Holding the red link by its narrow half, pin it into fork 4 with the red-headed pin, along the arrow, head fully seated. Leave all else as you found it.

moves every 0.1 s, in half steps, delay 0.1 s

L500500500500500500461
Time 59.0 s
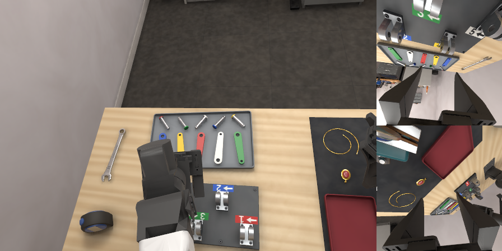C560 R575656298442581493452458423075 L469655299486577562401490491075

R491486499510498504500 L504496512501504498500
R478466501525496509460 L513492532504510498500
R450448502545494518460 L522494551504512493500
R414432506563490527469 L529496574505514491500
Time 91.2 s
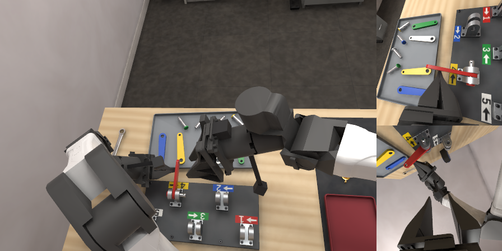C560 R482632300405532498493471404040 L467672311561577519489532406000

R532410494 L509538489493498496500
R526420495 L512532491
R524428496 L514528492
R521440497504498505500
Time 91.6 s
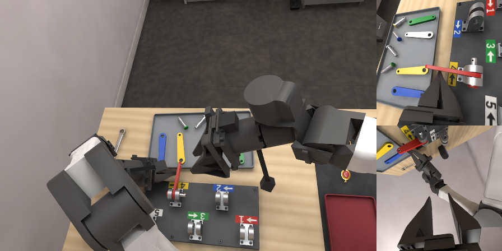C560 R485626299405532497493472404040 L467677310561577520489532406000

hold
hold
hold
L486504496495500497500
L458494500497502501500
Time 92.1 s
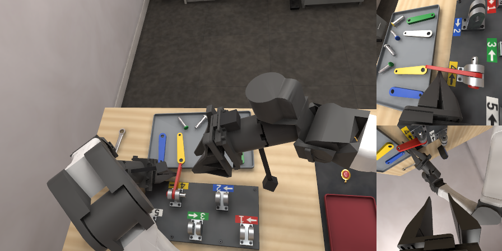C560 R485626299405533497493471404040 L467678310560577520489532406000

L426470501500504504500
L398436501506510513500
L391396498516522531500
L406370489523534547540
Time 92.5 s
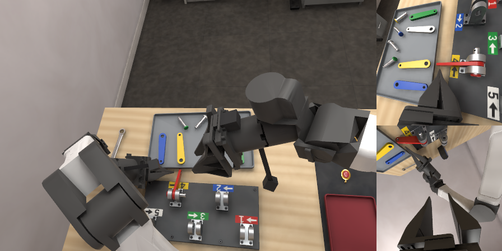C560 R485626299406533497493471404040 L460675312559578521489534407000

L439376481520544552540
L466388479520546552534
L476414483517540548500
L480446490515532540500
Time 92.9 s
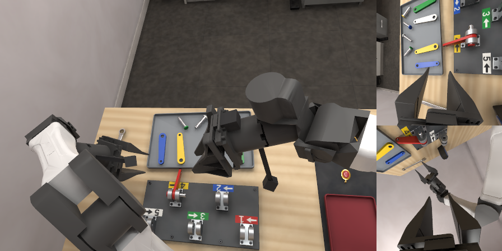C560 R485626299406533497493471404040 L447660314544586524469540414046

L492480490508526529500
L498498487
L500502488500514514500
hold
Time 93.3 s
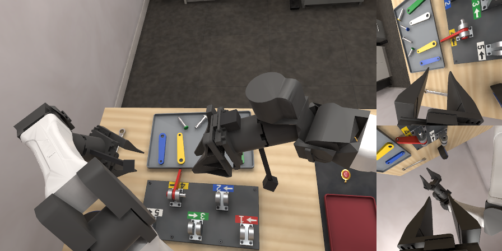C560 R485626299405533497493471404040 L445655313535591524455539420046

L501498494500506507500
L502496497501504503500
L501496498
hold
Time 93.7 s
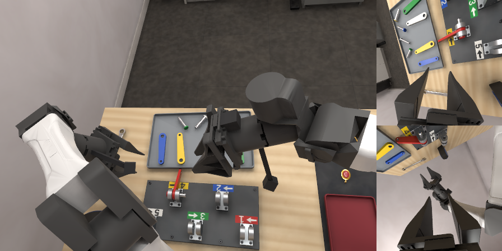C560 R485625299405533497493471404040 L445655312534591523452538421046

hold
hold
hold
hold
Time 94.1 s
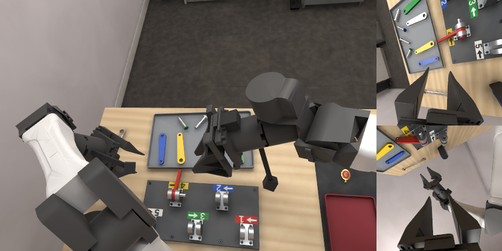C560 R485625299405533497493471404040 L445655312534591523452538420046

hold
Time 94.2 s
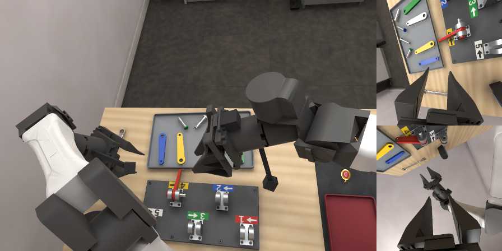C560 R485625299405533497493471404040 L445655312534591523452538420046

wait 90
R512454496
hold
hold
hold
hold
hold
hold
hold
hold
hold
hold
hold
hold
hold
hold
hold
hold
hold
hold
hold
hold
hold
hold
hold
hold
hold
hold
hold
hold
hold
hold
hold
hold
hold
hold
hold
hold
hold
hold
hold
hold
hold
hold
hold
hold
hold
hold
hold
hold
hold
hold
hold
hold
hold
hold
hold
done
